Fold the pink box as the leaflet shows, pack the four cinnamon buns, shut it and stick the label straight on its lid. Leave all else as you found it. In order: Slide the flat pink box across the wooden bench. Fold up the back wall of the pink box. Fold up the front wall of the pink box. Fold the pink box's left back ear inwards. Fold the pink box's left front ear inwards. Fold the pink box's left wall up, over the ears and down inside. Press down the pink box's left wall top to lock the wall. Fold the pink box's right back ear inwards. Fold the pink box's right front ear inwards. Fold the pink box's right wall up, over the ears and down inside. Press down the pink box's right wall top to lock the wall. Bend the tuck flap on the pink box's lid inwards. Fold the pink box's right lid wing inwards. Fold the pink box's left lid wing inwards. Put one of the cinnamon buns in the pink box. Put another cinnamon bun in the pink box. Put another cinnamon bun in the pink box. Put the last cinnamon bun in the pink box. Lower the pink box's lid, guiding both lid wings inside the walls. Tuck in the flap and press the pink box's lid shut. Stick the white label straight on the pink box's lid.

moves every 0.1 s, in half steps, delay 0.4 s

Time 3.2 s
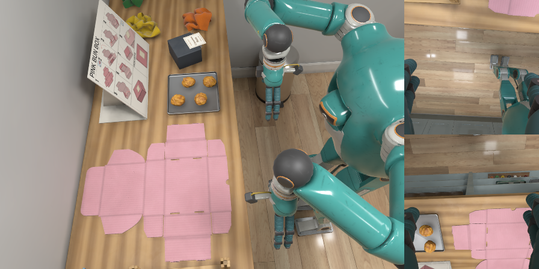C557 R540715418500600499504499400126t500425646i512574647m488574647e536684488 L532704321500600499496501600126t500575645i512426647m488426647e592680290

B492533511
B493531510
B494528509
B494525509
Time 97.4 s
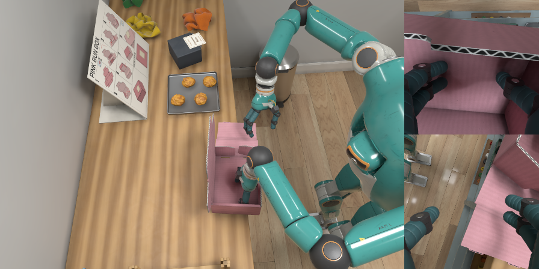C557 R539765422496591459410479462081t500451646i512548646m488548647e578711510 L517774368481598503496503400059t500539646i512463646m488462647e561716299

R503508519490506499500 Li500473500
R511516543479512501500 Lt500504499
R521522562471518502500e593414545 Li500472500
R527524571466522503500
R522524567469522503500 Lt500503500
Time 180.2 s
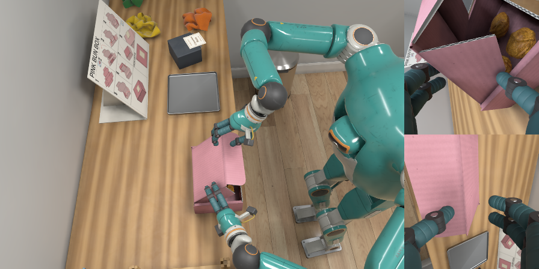C557 R505724383449586499414449496042t500470645i512529646m488529647e531689459 L496748353470536588533591474063t500539645i512459647m488460647e584737278

Lt500525498
hold
hold
R494502499
hold
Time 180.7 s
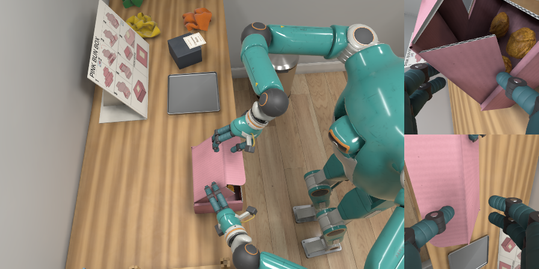C557 R505725380449586498414449496042t500470645i512529646m488529647e531689454 L496748353470537588533591474063t500539645i512459646m488460647e584737278

Li500502500
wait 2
R503512493
R508524487
R510536486
R505546490499500498500 Li500503501
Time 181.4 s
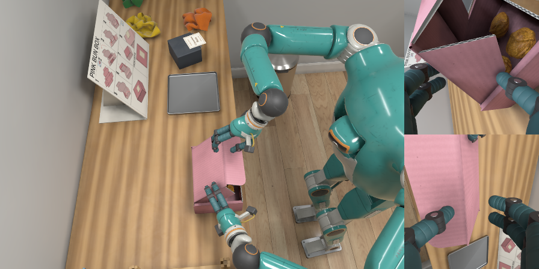C557 R505725380449586498414449496042t500470645i512529646m488529647e531689454 L496748353470537588533591474063t500539645i512459646m488460647e584737278

R498552494
R493552497501500497500
R493552500501500494500 Li500502500
R493552500500500493500t500499501
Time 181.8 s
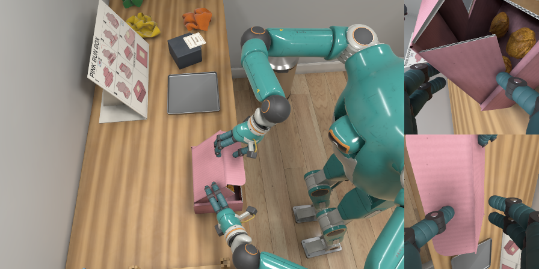C557 R507730378449586498414449496041t500470645i512529646m488529647e531691453 L496748353470537588533591474063t500539645i512459646m488460647e584737278

R496558500t500500501i500498500m500498500e499526503
R503564501501500497500t500505499i500490498m500489498e499526503
R510566501501500502500t500516496i500479497m500479497
R517568501502498503500t500526490i500467494m500466493
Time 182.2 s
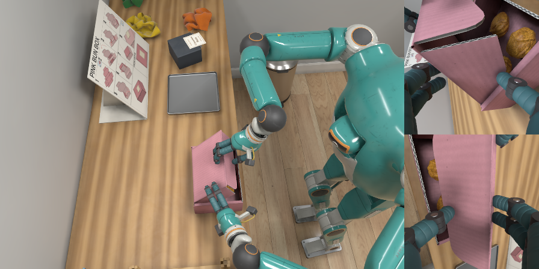C557 R506739377451587498413451497046t500470645i512533647m488533647e530697453 L496748353470537588533591473063t500540645i512460647m488460647e584737278

R518568502t500529487i500459491m500458491 Li500500499
R518568502t500520490
R494502499500500500500t500509495 L494504499500500500500t500523498
R494502499501500497500t500502500 Li500499500
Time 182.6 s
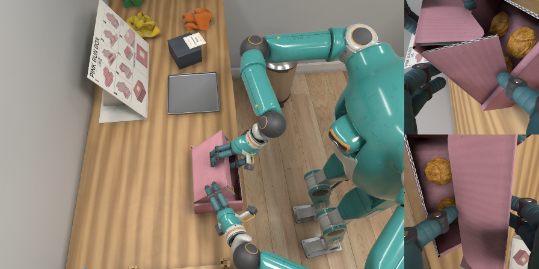C557 R505745377445584497416445498051t500478644i512545646m488546646e530700453 L496748353470537588532591473063t500540645i512461647m488460647e584736278

L495508496
Rt500504499i500473493m500473493 Lt500517499
R509520499t500505498m500475493 Lt500514499
Rt500502499i500478494m500479494 Lt500512499
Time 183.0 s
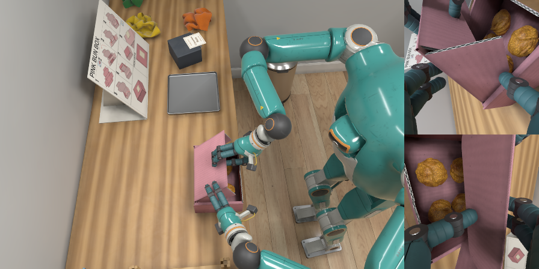C557 R504744377439579496421439499017t500498635i512532645m488531645e530701453 L496747353470538588531591472068t500545645i512461646m488460647e584736278

Rt500496502i500485496m500486497 Lt500510499
Rt500491504i500491498m500492499 Lt500509500
Rt500486506i500495500m500496500 Lt500507500
Rt500487505i500497500m500498500 Lt500506500
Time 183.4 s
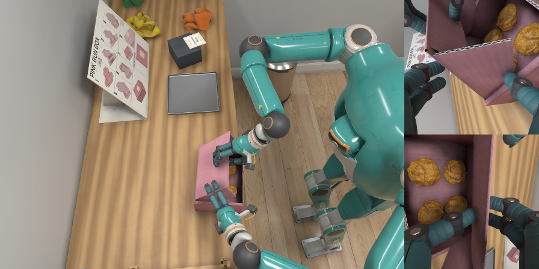C557 R503743377440580496420439500008t500498636i512524645m488522644e530700453 L496746353470537588531591472071t500548645i512460646m488460647e584736278

Rt500490503i500497500m500498500 Lt500506500
Rt500493502i500496500m500498500 Lt500505500
Rt500495501i500496500m500497500 Lt500505500
Rt500496501i500496500m500497500 Lt500504500
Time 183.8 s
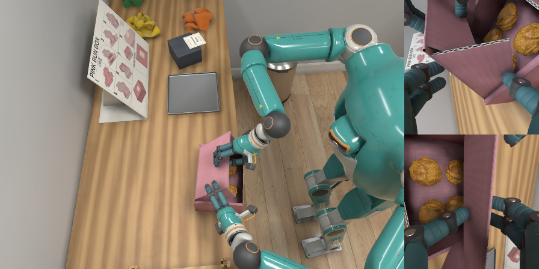C557 R504744377440580496420440499023t500486641i512527646m488526645e530700453 L496747353470537588531591472070t500547646i512460646m488460647e584736278

Rm500497501 Lt500503500
Rt500498501i500495500 Lt500503500
Ri500495500 Lt500502500
Rt500499501
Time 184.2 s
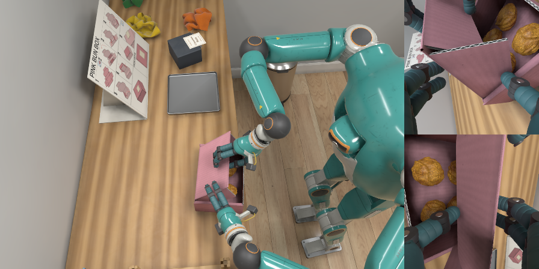C557 R505745377441580496420441499037t500477644i512531646m488530646e530701453 L496747353470537588531591473068t500545646i512460646m488460647e584736278

Lt500502500
Rt500499500 L494510499t500502500
Rm500496499 Lt500501500
hold
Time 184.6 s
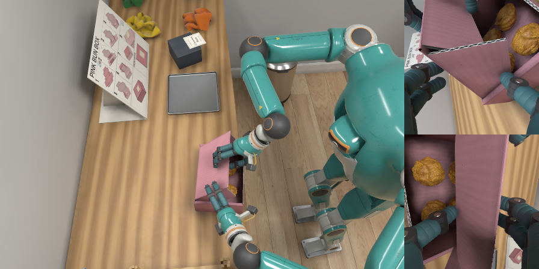C557 R505745376441581496419441499041t500474645i512533647m488531647e530701453 L496747353470537588531591473067t500544646i512460646m488460647e584736278

hold
R500504500503504498500t500503499i500493499m500494499 L494514499501504497500t500501500
R500492500503510498500t500506499i500492499m500493499 L497518499501508497500t500499500
R503478501503516498500t500507499 L497524499501512497500t500501500
R509464499503516498500t500506499e505460475 L500526500500514496500
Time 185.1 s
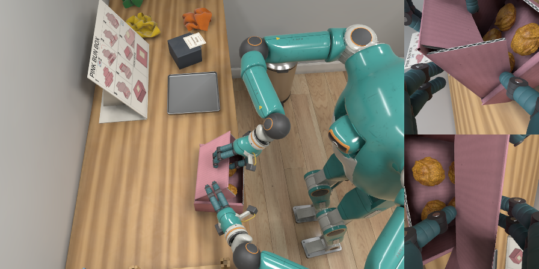C557 R505745376441581496419441499043t500473645i512533647m488532647e530701453 L496747353470537588532591472066t500543645i512460646m488460647e584736278

R514456500504512495500t500502500i500496500e507440481 L501526502500512496500
R517450504502506492500i500497500m500497500e508436495 L502524503500508496500t500509501
R514452515500502488500t500492501i500503500m500503501e508444512 Lt500511501
R510450530500500488500t500490501i500504500m500504501e506454532 L500520504499502498500t500514502i500505501
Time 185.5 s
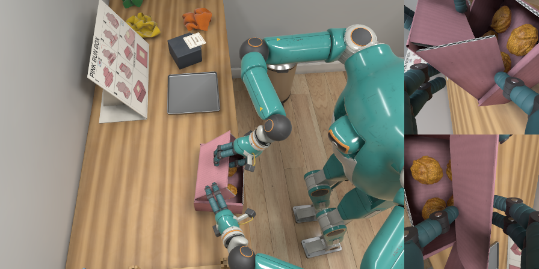C557 R505742377442581502419442505035t500476645i512528647m488528646e530699450 L496749352477537590531590471060t500536645i512459646m488460647e582737280

R504460554500500488500t500490500i500507500m500508500e504470554 Lt500516502i500506501
R498468578499500491500t500495500m500506500e509464580 Lt500517502i500507501
R491484589495496496500e514472603 Lt500519501i500508500
R486500588493488500500 Lt500520501
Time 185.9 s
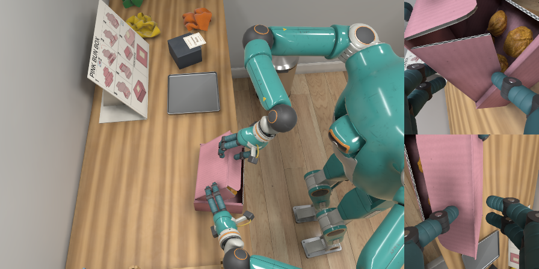C557 R509731379447585505416447507036t500473645i512527646m488526646e532686449 L496750352481537591531590470059t500533644i512455646m488460647e580736282

R478516569484474505500 Lt500521501i500508500
R471526547473458510500e530556631 Lt500521500i500508499
R466532536467448512500 Lt500522500i500508499
R463534531465446513500 Lt500523500i500508499
